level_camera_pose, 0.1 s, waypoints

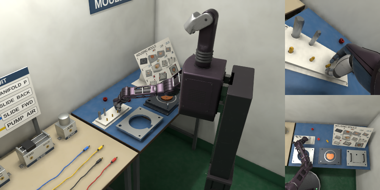R -164 1031 1322, 0 100 0, -62 0 78, 9, tips 13 24 105, 13 54 105, 5 37 62, -8 34 56, -18 33 50. Base. Camera 1070, 0 57 82, 100 0 0
R459758580500600500438500578009t500500500i500500500m500500500r500500500l500500500 B500500500

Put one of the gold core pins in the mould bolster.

R459759580500600499438501578008i500501500r500500499l501500500 B500501500
